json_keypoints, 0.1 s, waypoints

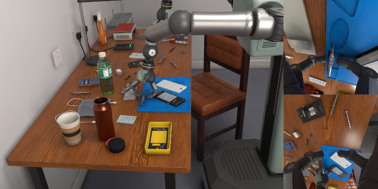R 470 -290 214, 17 0 -99, -99 0 -17, 29, tips 0 -24 129, 23 102 130, 0 22 131, -23 102 129. L 597 32 8, 22 21 -95, -97 14 -20, 20, tips 0 21 128, 23 -102 129, 0 -17 130, -23 -103 129. Base. Camera 542 1340 770, 4 -87 -49, -100 0 -8
{"right": {"points": [449.9, -289.9, 331.7, 494.4, -289.8, 217.7, 446.3, -289.8, 209.3], "thumb": [0.0, -24.0, 129.0], "index": [23.0, 102.3, 129.6], "middle": [0.0, 22.4, 130.6], "ring": [-23.0, 102.5, 128.9]}, "left": {"points": [570.4, 7.1, 122.2, 577.6, 35.0, 4.0, 616.8, 29.5, 12.0], "thumb": [0.0, 21.1, 128.0], "index": [23.0, -102.2, 129.2], "middle": [0.0, -17.1, 130.4], "ring": [-23.0, -102.6, 129.2]}, "base": [0.0, 0.0, 0.000]}

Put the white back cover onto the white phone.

{"right": {"points": [450.2, -289.7, 331.9, 494.5, -289.1, 217.7, 446.6, -289.0, 209.5], "thumb": [0.0, -24.8, 128.5], "index": [23.0, 102.6, 129.4], "middle": [0.0, 22.3, 130.6], "ring": [-23.0, 102.2, 129.6]}, "left": {"points": [570.1, 7.5, 128.2, 576.9, 35.3, 9.8, 617.4, 29.7, 18.2], "thumb": [0.0, 23.1, 129.2], "index": [23.0, -101.7, 129.8], "middle": [0.0, -16.4, 130.3], "ring": [-23.0, -102.0, 129.4]}, "base": [-0.1, -0.1, -0.001]}
